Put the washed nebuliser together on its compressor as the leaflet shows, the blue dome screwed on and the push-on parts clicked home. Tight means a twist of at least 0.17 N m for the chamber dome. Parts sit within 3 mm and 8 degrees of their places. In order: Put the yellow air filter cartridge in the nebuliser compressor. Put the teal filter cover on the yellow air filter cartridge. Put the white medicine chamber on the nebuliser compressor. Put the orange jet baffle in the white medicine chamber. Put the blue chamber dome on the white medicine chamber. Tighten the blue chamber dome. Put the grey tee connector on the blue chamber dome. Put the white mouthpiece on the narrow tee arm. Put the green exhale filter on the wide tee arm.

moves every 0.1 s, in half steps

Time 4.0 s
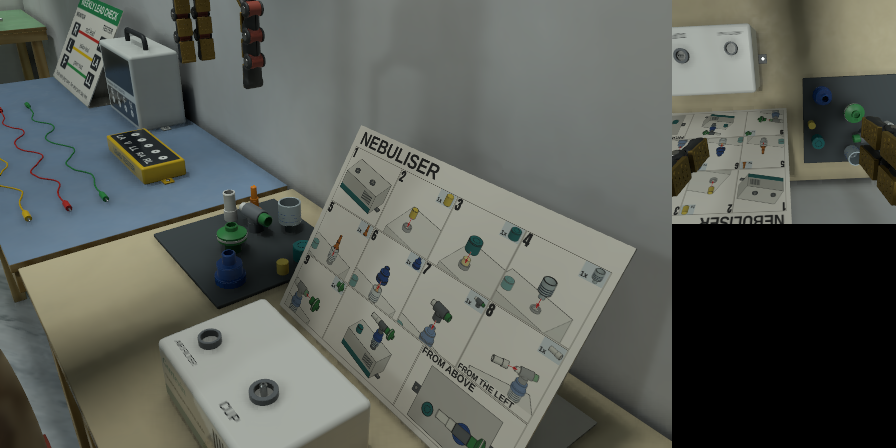C529 R468544420501600500441500581132e402436348

R498498496500500500460
R505510511500500500460
R514528533500500500460
R522558556
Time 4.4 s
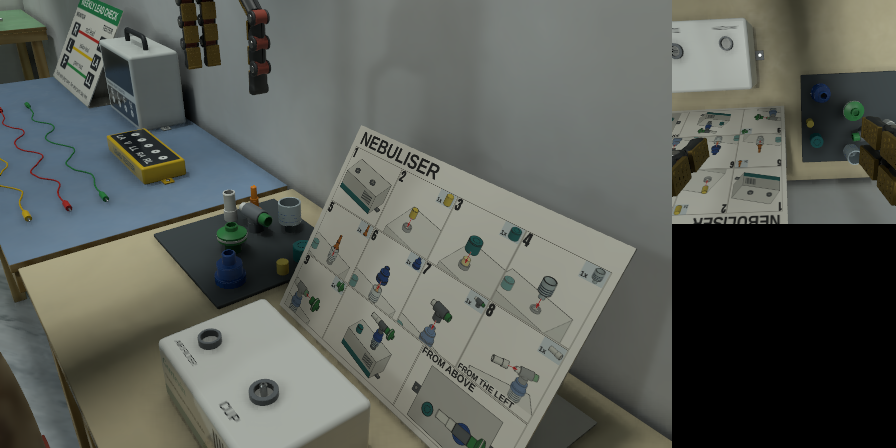C529 R469548424500600500441500581132e405437351

R528586569
R529604570502500499460
R525610568502500499460
R524608566504500498460
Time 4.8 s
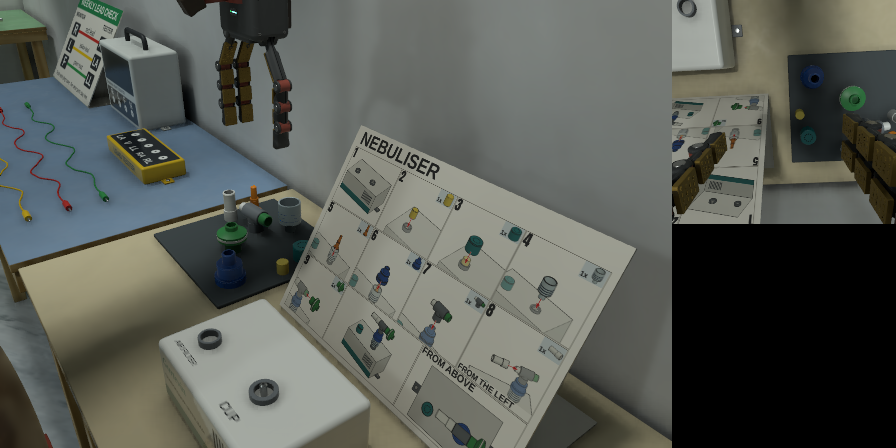C529 R475570440500600499441501581102e417445368

R524610564504500498460
R525610563504500498462
R525612561
R519598551
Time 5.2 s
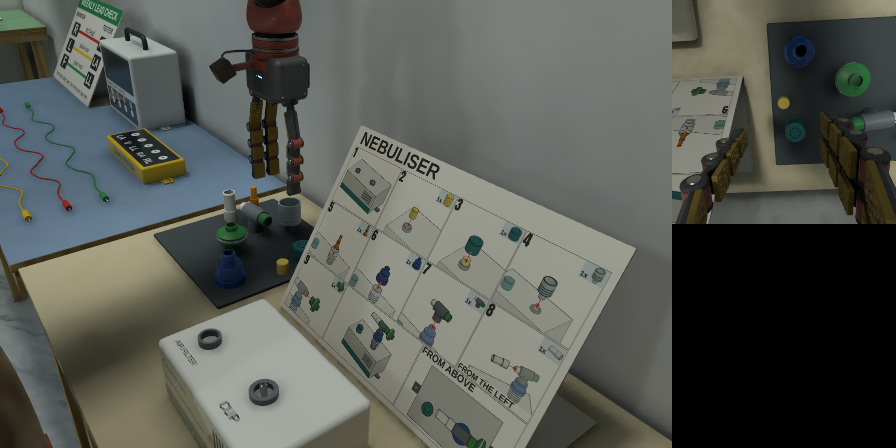C529 R480593453500600499442501581065e428458385

R512576534502500499500
R506540517
R502514504
hold
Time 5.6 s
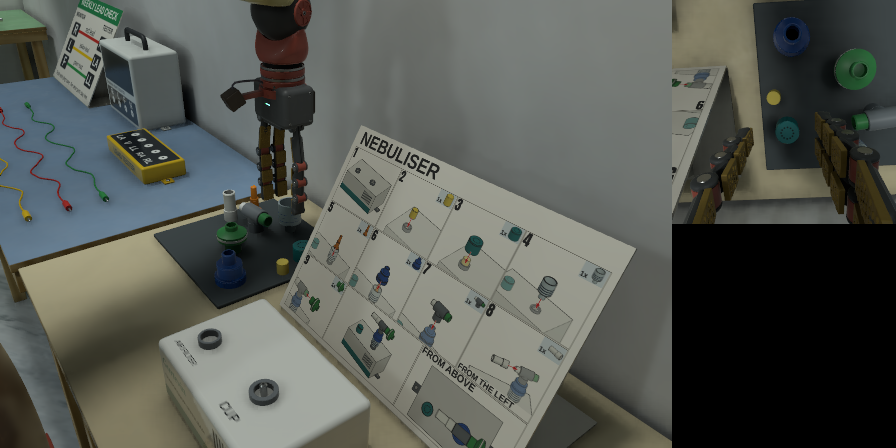C529 R482601457500600499442501581060e433465392

hold
hold
hold
hold
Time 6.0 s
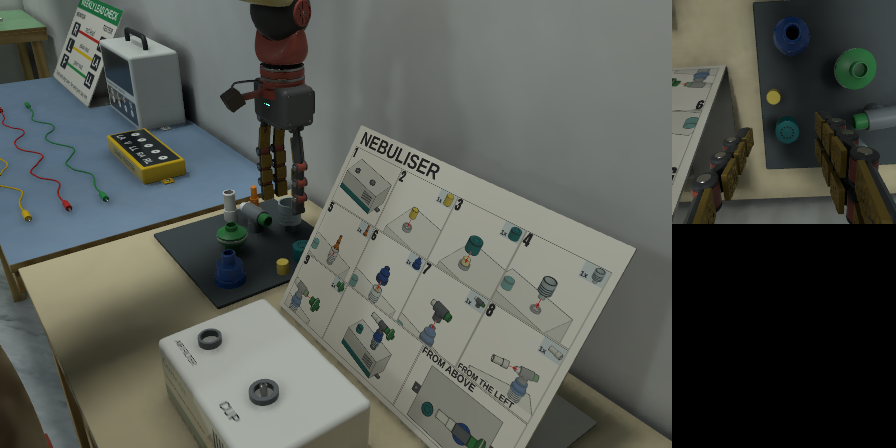C529 R482601457500600500442500581060e433465392

R500494496
hold
hold
hold
R497500495500500500476
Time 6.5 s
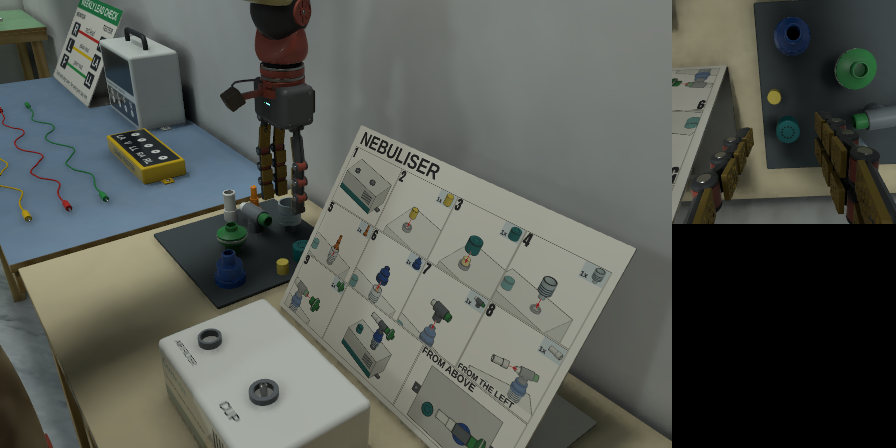C529 R482601457500600500442500581060e433465392

R495520485
R493544475
R490564469
R492570473503500501500
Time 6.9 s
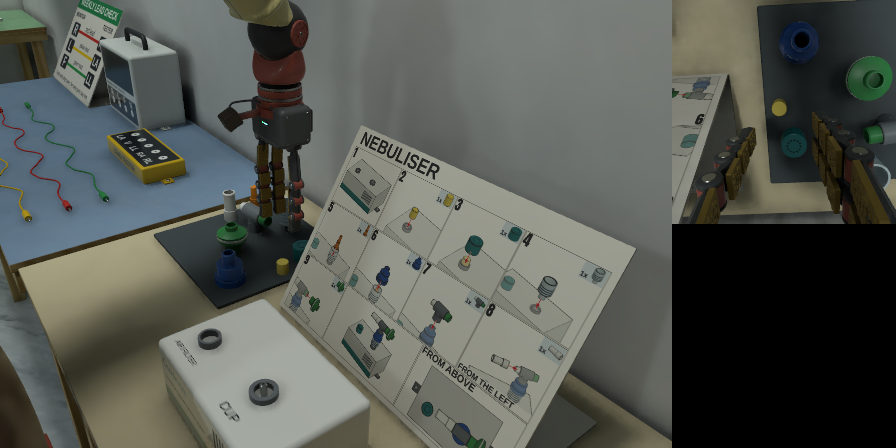C529 R481609453500600499442500581051e434468393

R493570481
R498566490
R498556496
R499544498
